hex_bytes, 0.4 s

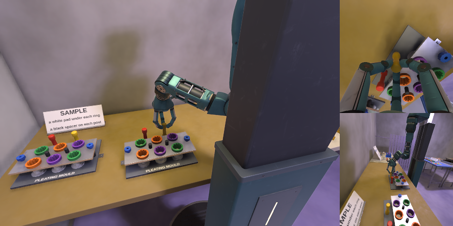R -41 418 633, 0 100 0, 28 0 -96, 18, tips 0 -18 151, 15 8 152, -15 9 151. Base. Camera 511, -2 49 87, 100 3 0

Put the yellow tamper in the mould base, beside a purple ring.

7FF7FF867800800800FA8800800800800800800800800800800800800
